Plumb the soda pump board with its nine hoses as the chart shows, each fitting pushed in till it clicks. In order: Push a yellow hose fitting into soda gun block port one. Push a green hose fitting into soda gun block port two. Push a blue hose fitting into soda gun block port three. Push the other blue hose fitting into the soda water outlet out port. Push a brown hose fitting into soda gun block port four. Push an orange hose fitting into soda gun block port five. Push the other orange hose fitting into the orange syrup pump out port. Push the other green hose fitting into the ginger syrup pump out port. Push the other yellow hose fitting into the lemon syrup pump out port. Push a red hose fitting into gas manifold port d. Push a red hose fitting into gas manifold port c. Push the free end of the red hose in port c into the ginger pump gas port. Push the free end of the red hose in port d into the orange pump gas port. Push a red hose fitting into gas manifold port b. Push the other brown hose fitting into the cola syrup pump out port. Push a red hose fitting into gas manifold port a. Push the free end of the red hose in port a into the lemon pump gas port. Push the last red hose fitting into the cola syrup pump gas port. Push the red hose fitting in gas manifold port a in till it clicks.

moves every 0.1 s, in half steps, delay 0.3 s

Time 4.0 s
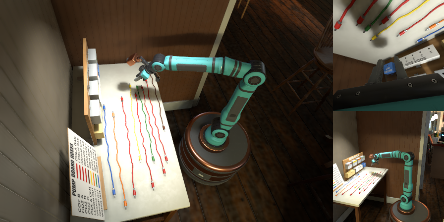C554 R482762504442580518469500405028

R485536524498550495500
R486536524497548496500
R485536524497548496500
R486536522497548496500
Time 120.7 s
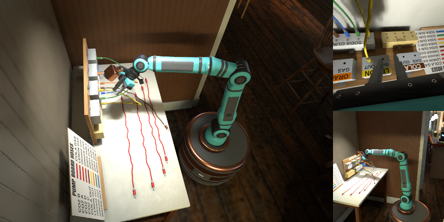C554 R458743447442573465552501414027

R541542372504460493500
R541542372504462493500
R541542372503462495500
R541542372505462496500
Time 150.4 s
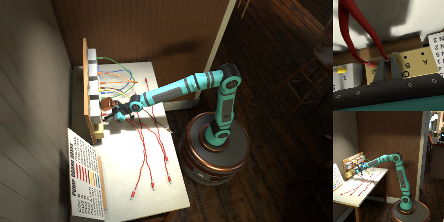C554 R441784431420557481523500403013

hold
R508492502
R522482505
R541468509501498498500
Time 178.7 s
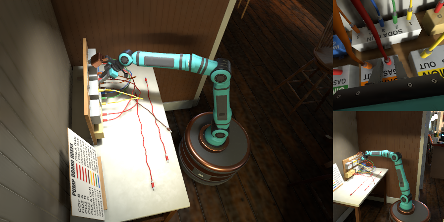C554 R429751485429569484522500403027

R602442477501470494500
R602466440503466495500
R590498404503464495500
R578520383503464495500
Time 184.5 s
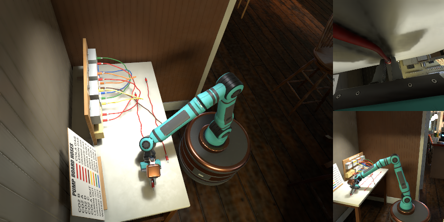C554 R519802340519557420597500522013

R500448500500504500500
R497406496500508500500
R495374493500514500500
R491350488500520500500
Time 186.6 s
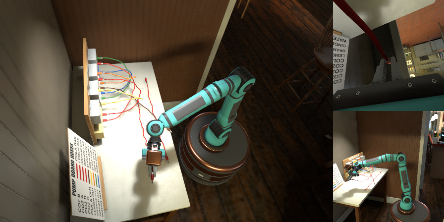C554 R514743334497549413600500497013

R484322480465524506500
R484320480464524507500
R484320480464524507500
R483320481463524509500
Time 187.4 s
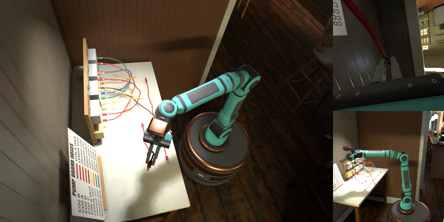C554 R508687327472515405596500471013

R481324480478524511500
R479326479482524508500
R477334487486524508500
R471368523491522504500
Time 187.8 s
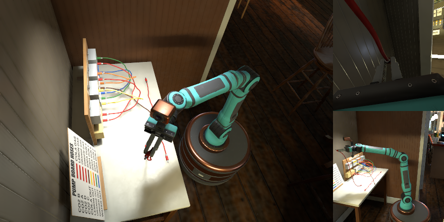C554 R505657323459499409591500459013

R465414563496522503500
R463488600500522500500
R464554615506522497500
R467608610511522492500
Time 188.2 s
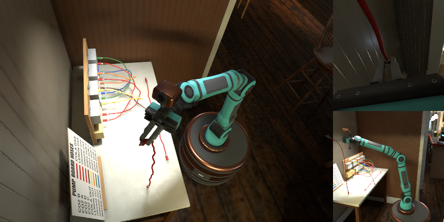C554 R499634327446493416584500446013

R470634600516520488500
R470650591520520484500
R470656586524520481500
R473656586526522478500
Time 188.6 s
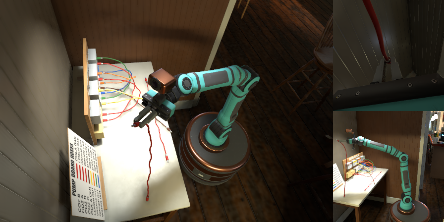C554 R494648343437498422578499437013

R474656584525522475500
R476656585526522473500
R476656585524520472500
R475656587525520471500
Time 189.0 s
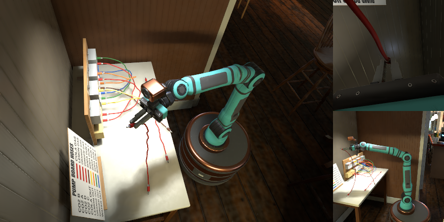C554 R489674357429516431570500428013

R475654587523520471500
R477652588522522473500
R477652586519522474500
R477650586515520476500
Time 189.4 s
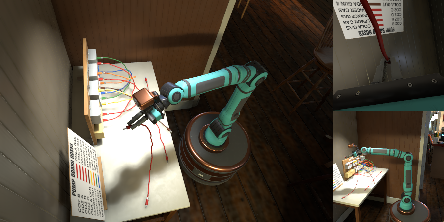C554 R485701372426536443561500421013

R477650586513520480500
R478648584511520483500
R478648584510520487500
R476646585505520491500
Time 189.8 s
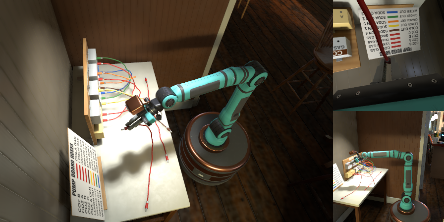C554 R481727386426551456551499414013

R470644586503522495500
R464638590501522498500
R454632596501520498500
R438620599500520500500
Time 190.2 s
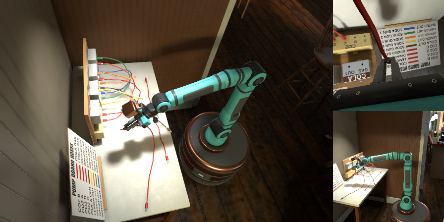C554 R476753400425557466541500409013

R423608597500520500500
R414588576502518501500
R416566549502516501500
R428540522
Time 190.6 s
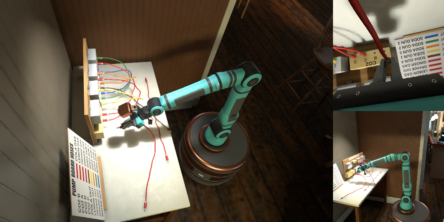C554 R466774416422557475530499405013

R445522504
R469508499
R486500497
hold
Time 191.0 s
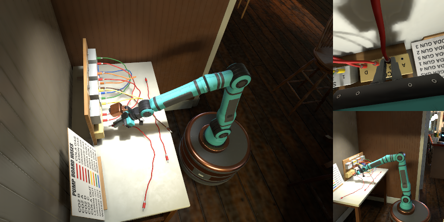C554 R454784422420557481523500403013

hold
hold
hold
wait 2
R503498499
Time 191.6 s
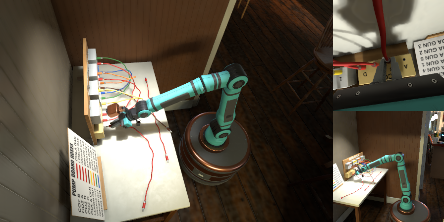C554 R452784422420557481523500403013

hold
hold
R503496499
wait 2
R496496500498500503500
R489494499499502506500
R481494497
R478494495
R476496494
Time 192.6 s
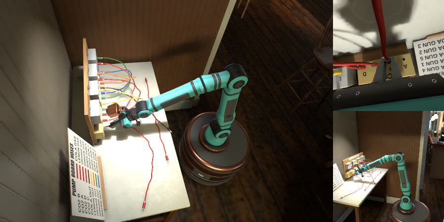C554 R451784422419556481523500403013

R475498495
R473496494499500502500
R470498492
R478496495
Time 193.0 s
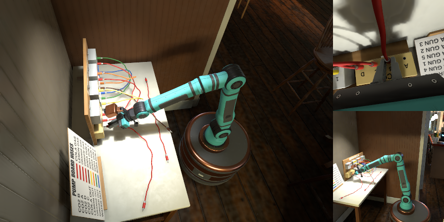C554 R447784421419556482522500402013

R486494497500500500500
hold
R486496497
hold
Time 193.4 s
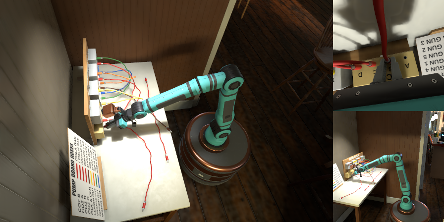C554 R445784420419556482522500402013

hold
R488494498499500502500
R488492498
hold
R488496498499500506500
hold
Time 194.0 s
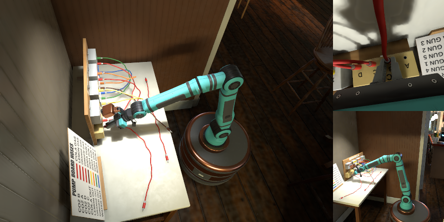C554 R445784420420557482522500402013

R486498497499500511500
R486500497
R486500497497500510500
R492498498498500503500
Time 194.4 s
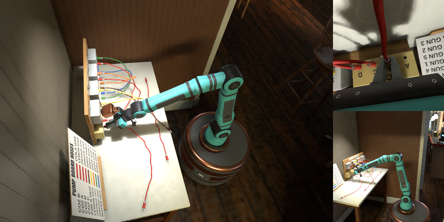C554 R445784420420557482522500402013

R494496499500500500500
R494494499501500498500
hold
hold
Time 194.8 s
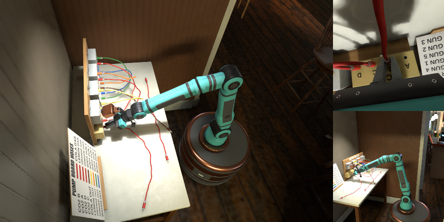C554 R444784420418554482522500402013

hold
R498496499
R500496500499500502514
R502496501
R504496500
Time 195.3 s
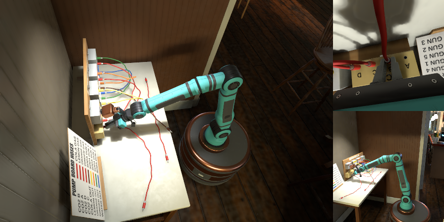C554 R444784420419556482522500402013

R506496501
R508494502
R522484505
R540472511500498500500
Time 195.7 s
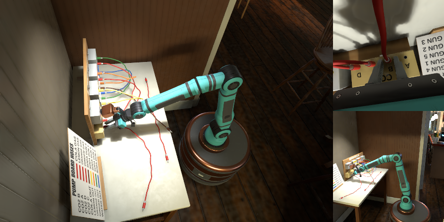C554 R444784420419555482522500402027

R546466512500494500500
R539468508501488498500
R532476504502482497500
R530476500502478497500
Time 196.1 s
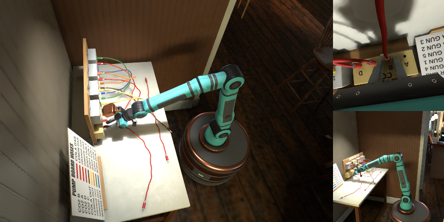C554 R448781421419555481522500403027

R537470500501470494500
R546464500502462492500
R556464502502456492500
R566470500504452493500
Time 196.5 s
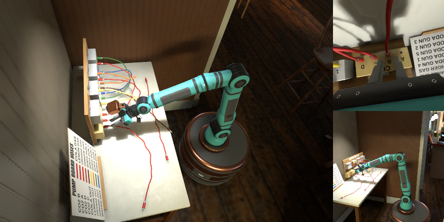C554 R454777422423558472534500406027

R570482502504452493500
R574492502507450492500
R575502505507452492500
R575508505508452490500
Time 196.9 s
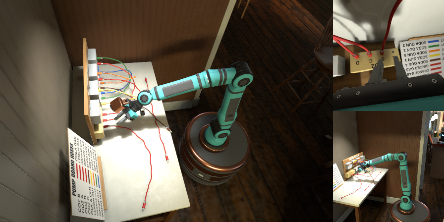C554 R464772422435561455558500418027

R575512505507452492500
R575516505508450493500
R575518505508450493500
R574520507510452494500
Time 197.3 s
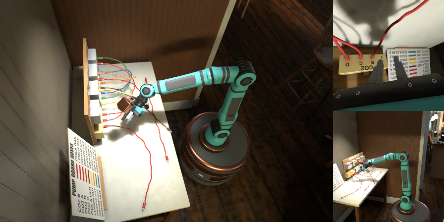C554 R475772423450565443576500435027

R574520507510452494500
R576520508512452495500
R575520509512452495500
R575520509512452495500
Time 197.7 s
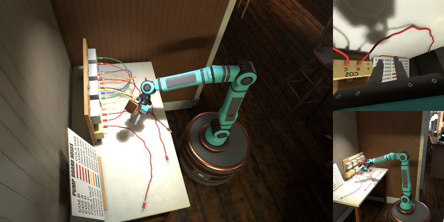C554 R489776424472570434593501462027

R575520509512452495500
R575520509511452497500
R576520512513452498500
R576518512513452498500
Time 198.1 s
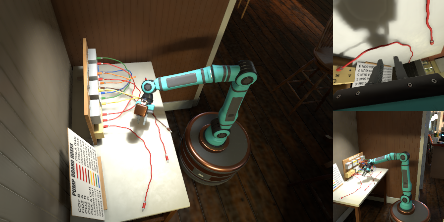C554 R500779425490574433599501486027

R575516514512452500500
R573516513512452500500
R572516515511450501500
R572516515512450502500
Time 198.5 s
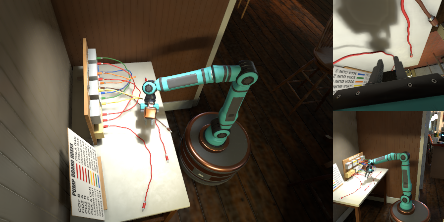C554 R512782426508578438599501514027

R574516516512452502500
R574514516511452504500
R572514515511452504500
R571514516510452506500
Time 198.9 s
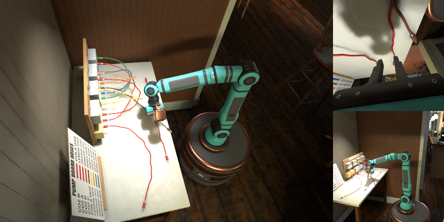C554 R524785428523582447591501542027

R567514515509458505500
R564510513507466504500
R545508509506478501500
hold
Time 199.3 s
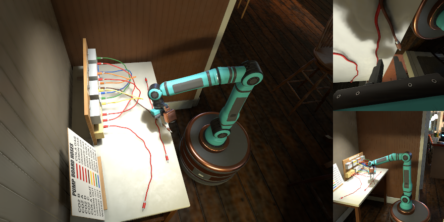C554 R536787431533585460576501565027

R510500503
hold
hold
hold
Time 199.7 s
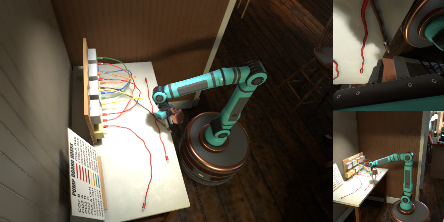C554 R543789432537587467567500574027

R500512500490500492494
R500526500482500483500
R497540501477500476500
R500542500476502473500
R503542499476502473500
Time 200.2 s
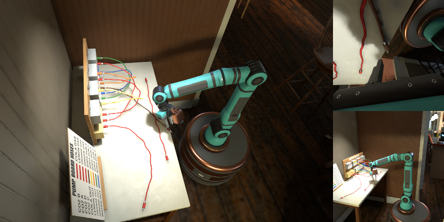C554 R543790432540584463567500574021

R503538495477502476500
R498528492484500484500
R492516486
R492510489
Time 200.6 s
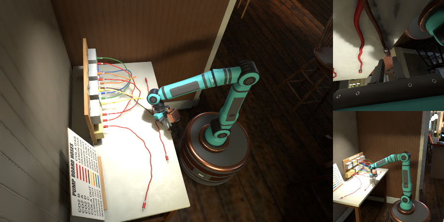C554 R543798432552571452568500574021

R497508494
R501508498
R503506499
hold
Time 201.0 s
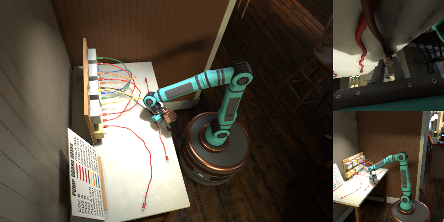C554 R541801430555567449567501574021

hold
R501498498500500500479
hold
hold
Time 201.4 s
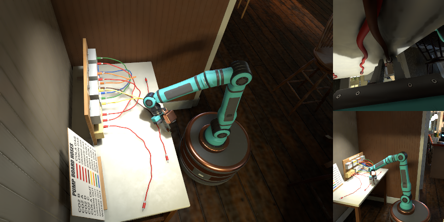C554 R541802430555567449567501574021

hold
R502494501
R502478501500502500500
R500456500500506500500
